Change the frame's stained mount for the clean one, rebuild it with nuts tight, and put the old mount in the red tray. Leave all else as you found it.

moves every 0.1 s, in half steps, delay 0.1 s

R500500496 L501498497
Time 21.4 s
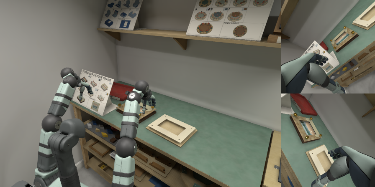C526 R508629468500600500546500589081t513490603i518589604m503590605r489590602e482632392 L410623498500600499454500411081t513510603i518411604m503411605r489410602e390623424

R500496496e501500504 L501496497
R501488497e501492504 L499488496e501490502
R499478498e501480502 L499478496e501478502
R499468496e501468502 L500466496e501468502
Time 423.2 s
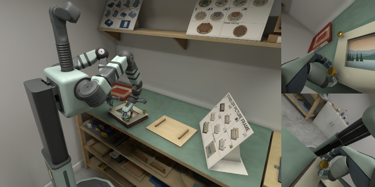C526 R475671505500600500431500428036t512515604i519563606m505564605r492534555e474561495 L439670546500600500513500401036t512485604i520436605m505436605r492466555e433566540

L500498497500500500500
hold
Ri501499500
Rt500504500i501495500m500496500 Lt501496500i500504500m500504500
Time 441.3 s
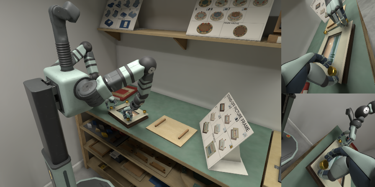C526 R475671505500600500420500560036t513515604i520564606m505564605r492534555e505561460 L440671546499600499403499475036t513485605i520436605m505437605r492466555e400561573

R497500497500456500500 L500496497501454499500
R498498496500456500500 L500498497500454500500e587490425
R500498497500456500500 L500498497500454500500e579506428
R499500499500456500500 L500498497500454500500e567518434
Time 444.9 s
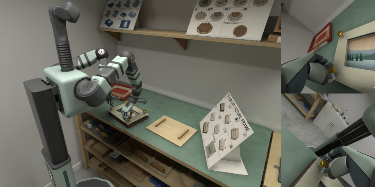C526 R476671505501600500417500444019t512522604i521555606m505554606r492534549e485561487 L440670546500600500491500400020t513476604i519444605m505443605r492466548e432565541

R499498499501606501500t502503499r500501501e592504405 L500498500501602501500t500488497r499499499e463490559
R499498501500584500500i499496499m500497499r500500502 L499500501500582500500t500486496
R499498501500562500500t502505499i499495499 L497500503499560499500t500484495i500505498m500506497r500499499e449482562
R499498501500550500500t502509498i499494498m500495498 L497500503499548499500t500483494m500507497e448474552
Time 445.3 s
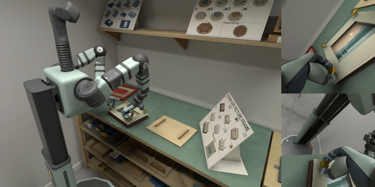C526 R476671505500600500400500509020t512522604i520554606m505554606r492535550e499561471 L440670545499600500431499428019t513476604i519445605m505444605r491465547e424562553

R497498500500548500500t502511498i498492498m500494498r500501498 L499500501500546500500e437478561
R497498500501546501500 L499500501500546500500e424486569
R497496500501546501500m500495498 L500500503500546500500t499483495e421494566
R497496500500548500500t502508498i499494498m500496498r500501498 L500500503500548500500
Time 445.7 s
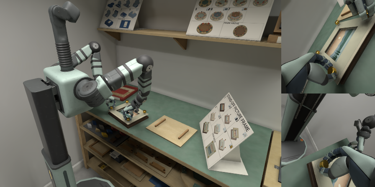C526 R476671505500600500412500547019t512522605i520554606m505553606r492536548e504561463 L440670545499600500409500459019t514476604i520445604m504444605r492464547e410559565

R497496500500546500500t502506499i499495499m500497499r500500499 L500500503500548500500
R497498500500548500500t502504499i500496499m500498499r500500501 L500500503497548500500
R499498499500568500500t502504499i500497499m500499499r500499502 L500500503497566500500e446506528
R499498499500592500500t502503499r500499503 L501500501499592499500t497484495i499506499
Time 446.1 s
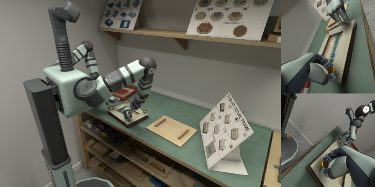C526 R476671505500600500432500574020t513521605i520553606m505553605r492536548e507562456 L440670545499600500400499490019t514476604i520445604m504444605r492464547e395561575

R499498499500604500500i499498499r500499503 L501500501499606499500
R497498497500604500500t502507499i499497499m500498499 L501500501497606500500
R499498499501586499500t502511498i499495499m500495499r499500500e494508530 L501500501499588501500
R500500500501562499500t502515496i499492498m500491497r500500498e488506539 L501500501500564500500
